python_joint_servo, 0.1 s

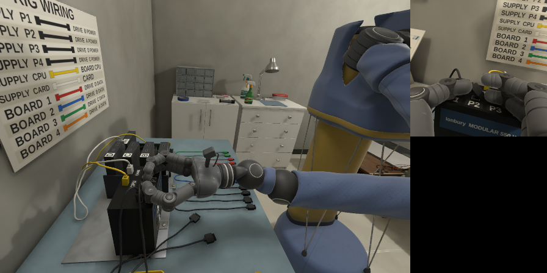R joints 61 -2 109 109 -29 -23 33, 449 -999 970, 18 -98 6, -98 -17 11, 17, tips 0 -22 159, 15 13 157, -15 21 160. Torso joints 684. Base. Camera 787 -901 1231, -91 9 -41, 7 100 7
arm.servo_j([1.063, -0.027, 1.902, 1.902, -0.514, -0.394, 0.573])
arm.gripper.move(0.017)
arm.move_thumb(0.000, -0.022, 0.159)
arm.move_index(0.015, 0.013, 0.157)
arm.move_middle(-0.015, 0.021, 0.160)
torso.move(0.684)
base.move(0.000, 0.000, 0.000)

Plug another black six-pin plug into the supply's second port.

arm.servo_j([1.077, -0.022, 1.896, 1.914, -0.493, -0.447, 0.578])
arm.gripper.move(0.016)
arm.move_thumb(0.000, -0.021, 0.159)
arm.move_index(0.015, 0.018, 0.160)
arm.move_middle(-0.015, 0.019, 0.160)
